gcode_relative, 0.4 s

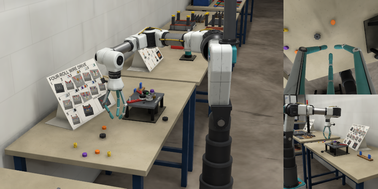R 499 -95 104, -1 0 -100, -89 -45 1, 29, tips 0 -21 199, 18 11 199, -18 10 199. Base. Camera 187 1787 927, 9 -93 -35, -100 -10 -1

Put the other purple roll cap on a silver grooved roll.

G91 G1 X39.7 Y81.9 Z-20.2 A-0.3 B0.0 C4.2 S28.8
